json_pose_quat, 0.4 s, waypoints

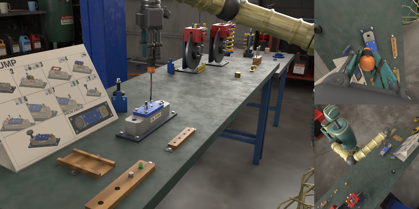R 736 141 249, 1 0 -100, -75 66 -1, 31. Camera 326 1094 453, 35 -87 -36, -93 -38 0
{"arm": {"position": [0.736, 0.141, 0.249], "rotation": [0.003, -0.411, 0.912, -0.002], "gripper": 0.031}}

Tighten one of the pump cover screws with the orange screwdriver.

{"arm": {"position": [0.736, 0.141, 0.243], "rotation": [0.003, -0.182, 0.983, -0.002], "gripper": 0.023}}
